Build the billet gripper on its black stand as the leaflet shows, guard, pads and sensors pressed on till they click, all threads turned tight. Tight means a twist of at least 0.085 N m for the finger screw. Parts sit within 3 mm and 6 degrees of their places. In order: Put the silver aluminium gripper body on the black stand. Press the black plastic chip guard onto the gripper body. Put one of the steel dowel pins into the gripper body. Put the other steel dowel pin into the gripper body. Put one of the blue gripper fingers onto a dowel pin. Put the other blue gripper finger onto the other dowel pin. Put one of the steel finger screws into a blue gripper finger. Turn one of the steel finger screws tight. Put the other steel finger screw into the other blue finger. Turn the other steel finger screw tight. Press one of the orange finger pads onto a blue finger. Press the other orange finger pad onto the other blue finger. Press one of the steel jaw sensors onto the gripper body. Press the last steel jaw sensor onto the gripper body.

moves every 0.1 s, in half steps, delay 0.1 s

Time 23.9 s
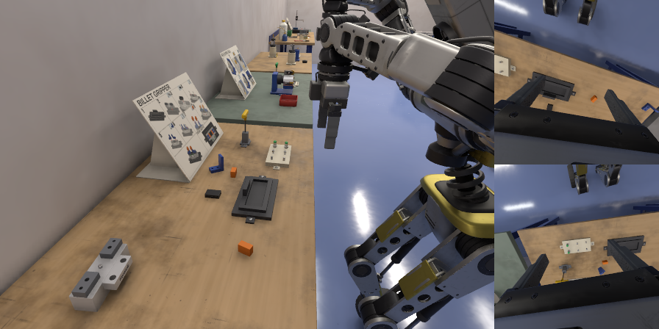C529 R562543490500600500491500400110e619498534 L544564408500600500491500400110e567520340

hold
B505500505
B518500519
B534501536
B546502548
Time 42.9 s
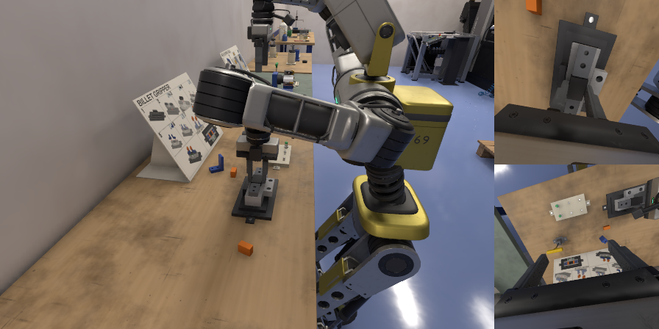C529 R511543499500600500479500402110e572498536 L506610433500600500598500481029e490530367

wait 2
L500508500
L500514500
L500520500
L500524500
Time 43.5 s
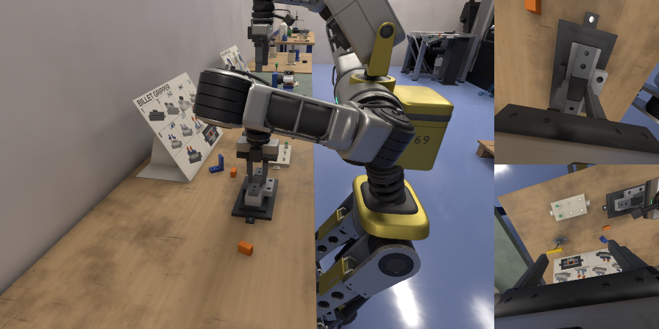C529 R511543499500600500480500402110e572498536 L506611433499600500598501481029e489531368

hold
L500524500500500500500
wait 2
L500516500
L500508500
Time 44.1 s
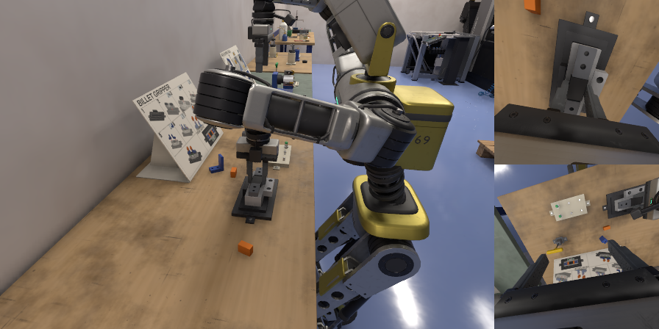C529 R511543499500600500480500402110e572498537 L506611433500600500598500481029e489531368

L500502500
L500496500
L500494500
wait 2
L500494500500500500511
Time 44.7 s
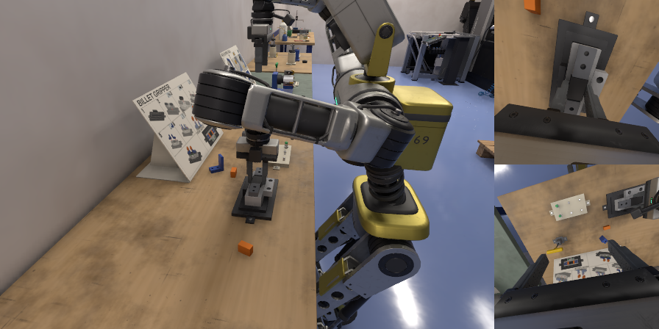C529 R511543499500600500479500402110e572498536 L506611433500600500598500481029e489531368

hold
hold
hold
L500492500
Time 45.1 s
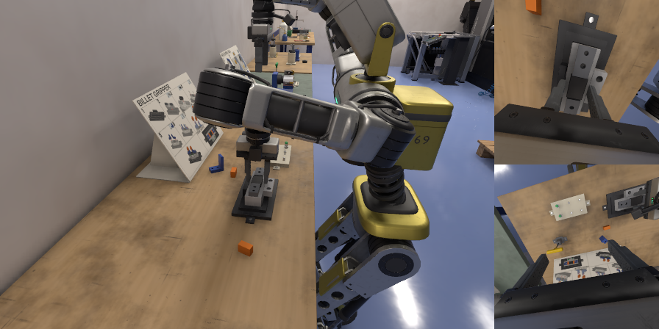C529 R511543499500600500480500402110e572498536 L506610433500600500598500481040e489530367

L500474500
L499452499
L500434497e516462488
L500432500
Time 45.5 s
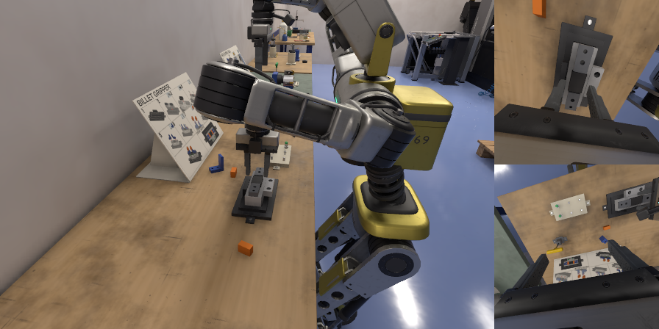C529 R511543499500600500480500402110e572498536 L506603433500600500598500481040e491528366

L501446501
L500468500
hold
L500498500
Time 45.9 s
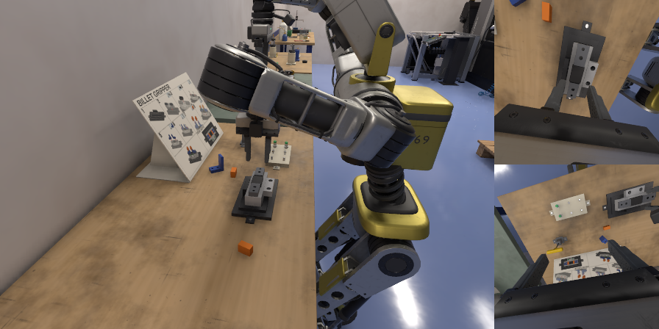C529 R511543499500600500479500402110e572497536 L506593433500600500598500481040e493522364

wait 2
B496500503
B484500512
B469499524
B455499534
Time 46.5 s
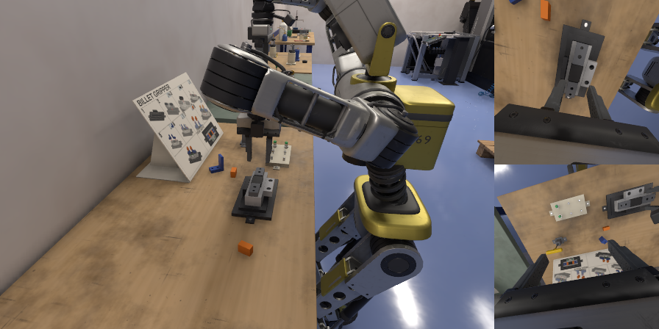C529 R512543498500600500481500402110e573498536 L508593432500600500598500483040e497522362

L503498497 B447498539
R501500499 B445498541
B450498538
B461499530
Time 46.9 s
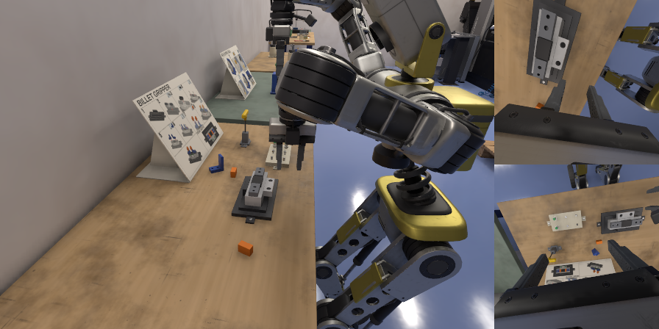C529 R526543486500600500492500400110e582497531 L530593420500600500600500494040e525522350

B476499519
L497502503
hold
hold
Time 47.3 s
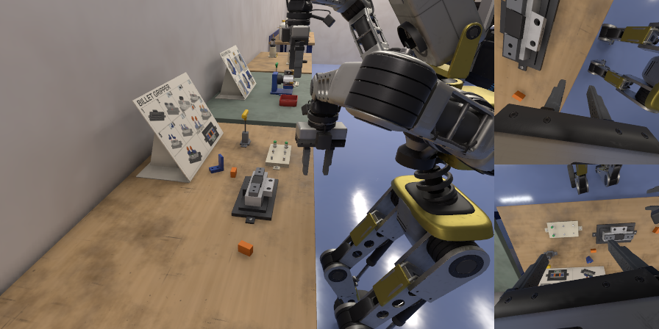C529 R535543480500600500498500400110e587497529 L542593414500600500600500500040e542522344

hold
R503498500
hold
hold
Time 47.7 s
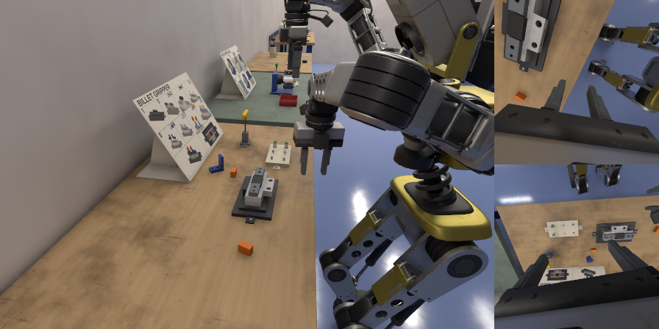C529 R534543481500600500498500400110e587497529 L541593415500600500600500500040e541522345

hold
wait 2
R499500501500504503500
R494498503500508506500
R493496504498510507500
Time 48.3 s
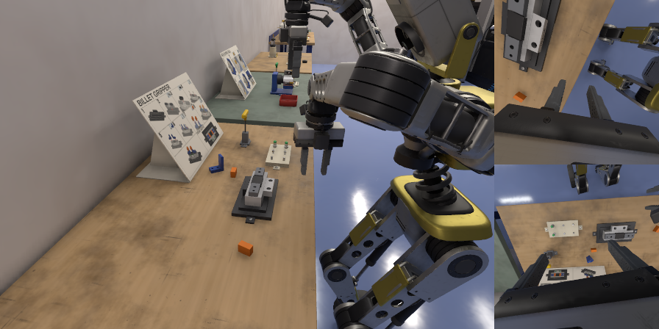C529 R534543481499600500497500400110e587497529 L541593415500600500600500500040e541522345

R491494505498514510500e508506512
R490494507497518514500e510510513
R488494508495520515500e514510514
R487490507494522517500e514510514
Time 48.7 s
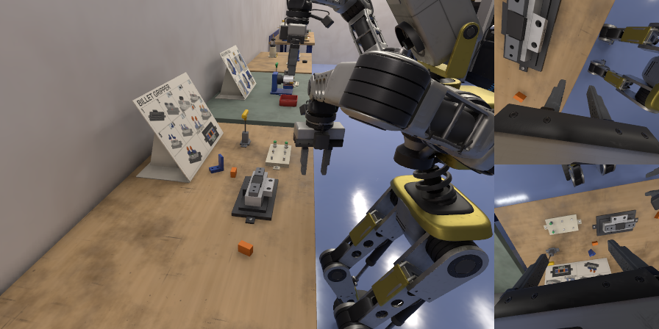C529 R532542482492600499487498401110e589498531 L541593415500600500600500500040e541522345

R484488510494526520500e515510516
R483486511491528522500e519512517
R481482509490530524500e521514519
R481478509485534525500e521516519
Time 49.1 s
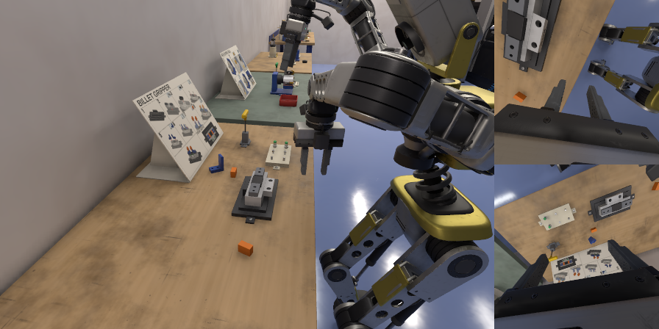C529 R529540484477597497469490405110e593501534 L541593415500600500600500500040e541522345

R479476509482536528500e524520522
R480472511479536531500e523524525
R480466511475536532500e523526525
R480460508471536533500e525526523
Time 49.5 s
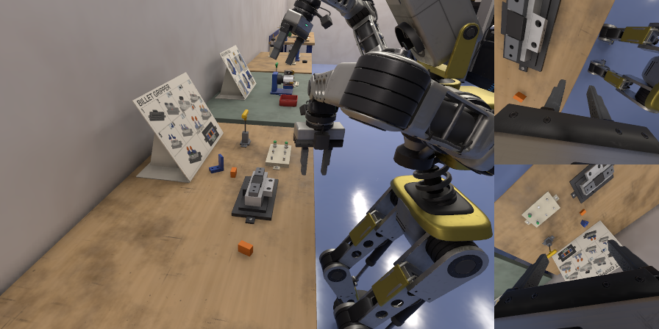C529 R524535486457590493450470419110e597505539 L542593415500600500600500500040e541522345

R481458507467536535500e525530523
R484452507461536534500e523534525
R487446507457534536500e521536525
R490440504452532537500e521538525
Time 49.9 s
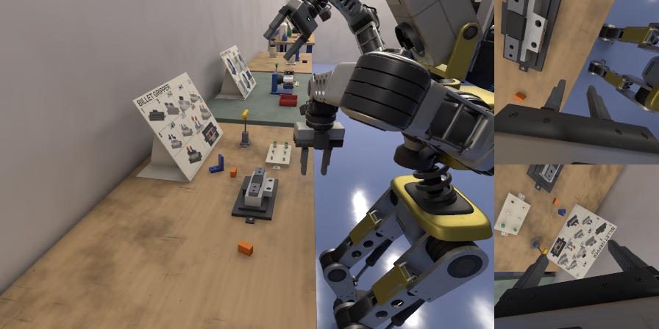C529 R520525488433573488443439445110e603511544 L542593415500600500600500500040e541522345

R494436503448528538500
R500428503442524541500
R503416509437518547500
R501406521443506557500e514572526
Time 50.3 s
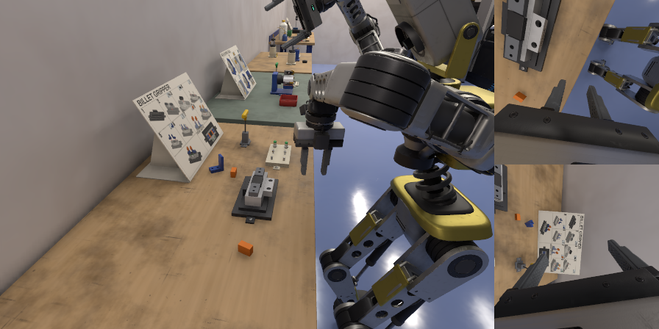C529 R519511488413545481457411486110e607520549 L541593415500600500600500500040e541522345

R488418536474496560500e512574524
R475448543511494553500e504564518
R465474542534496548500e495556513
R462488536543498545500e496550510
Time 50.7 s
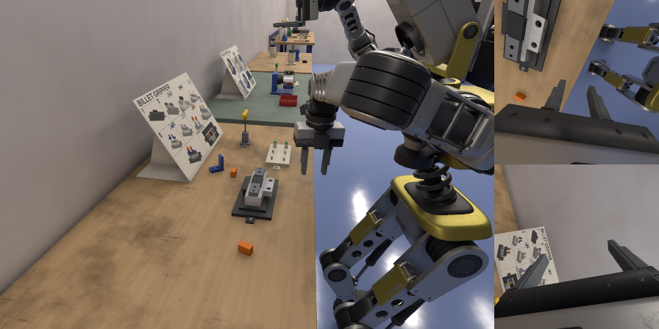C529 R517495495403503475496400505110e609535554 L542593415500600500600500500040e541522345

R467494526547498544500e487546507
R470498515548500542500e480548505
R470504501550500544500e474546502
R475510488551500545500e473544501 Le500502500
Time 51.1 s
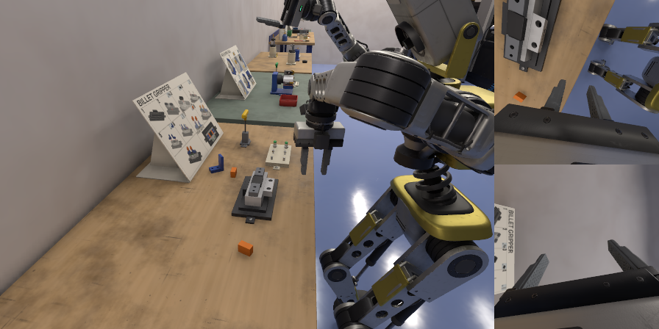C529 R510493501407480470529408472110e606545555 L542593415500600500600500500040e541522345

R484506474551498548500e469542502
R492496460550496552500e465534498 Le500500500
R504490449550496558500e463526496
R520482437551494562500
